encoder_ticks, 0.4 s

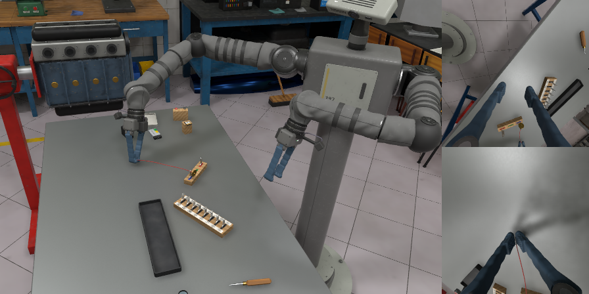R joints 31 95 -54 78 -84 60 -126, 429 -710 22, 35 8 -93, -94 7 -34, 2. L joints 88 1 -88 100 -139 98 138, 451 -170 123, 25 -22 -94, 89 -33 32, 46. Camera 1464 -39 878, -80 -25 -55, -33 94 4
2396,3128,1439,2938,1095,2726,616,2,3047,2065,1051,3189,471,3168,3618,46

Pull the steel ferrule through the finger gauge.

2397,3124,1441,2925,1095,2732,604,0,3047,2065,1051,3189,471,3168,3618,46
